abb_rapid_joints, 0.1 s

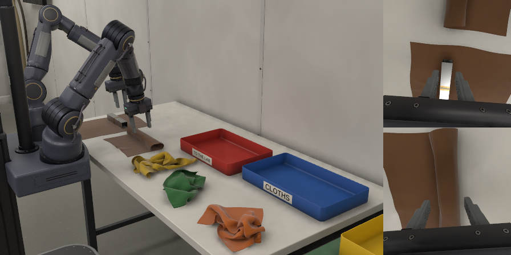R joints -15 41 14 105 -44 46 -30, 444 -38 869, 12 0 -99, 99 0 12, 62. L joints -3 25 8 107 -32 50 -60, 454 178 922, 10 0 -100, -100 0 -10, 30. Torso joints 481. Base. Camera -380 -1702 1504, 51 79 -33, 84 -55 -2
T_ROB_R: MoveAbsJ [-15.2,41.3,14.3,105.2,-44.2,46.4,-30.3], vmax, fine, tool0;
T_ROB_R: g_MoveTo 62.0;
T_ROB_L: MoveAbsJ [-3.1,25.2,7.8,107.0,-31.9,50.4,-59.6], vmax, fine, tool0;
T_ROB_L: g_MoveTo 29.9;
Set_torso [481.4];
Set_base [0.0,0.0,0.0];

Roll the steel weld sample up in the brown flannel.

T_ROB_R: MoveAbsJ [-12.2,44.2,16.8,99.3,-38.8,53.2,-36.9], vmax, fine, tool0;
T_ROB_L: g_MoveTo 30.5;
Set_base [-0.1,0.0,0.0];
